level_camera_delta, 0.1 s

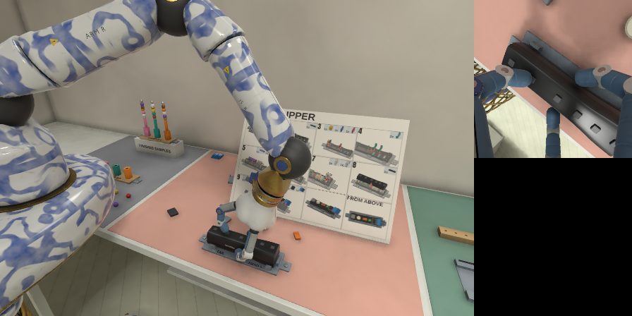R -8 431 458, -38 91 18, 82 42 -39, 55, tips 0 -35 137, 31 18 137, -31 18 137. Base. Camera 467, -1 44 90, 100 2 0

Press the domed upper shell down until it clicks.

R500500500500500500501t500499501i500500500m500500500 B500500500
